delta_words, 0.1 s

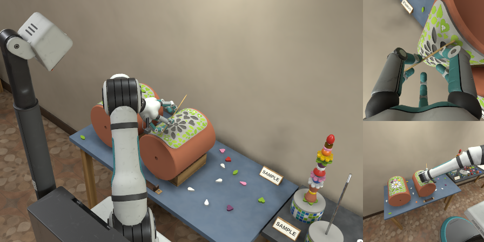R -6 1006 1321, 74 61 29, -44 11 89, 49, tips 0 -18 142, 38 0 145, 23 33 146, -23 33 146, -38 0 144. Base. Camera 1298, 3 61 79, 100 -4 0

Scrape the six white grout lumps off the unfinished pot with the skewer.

R right 3 down 1 near 5 tipaway 0 close 15t500527476i501488502m500500500r500500500l500488502 B500500500
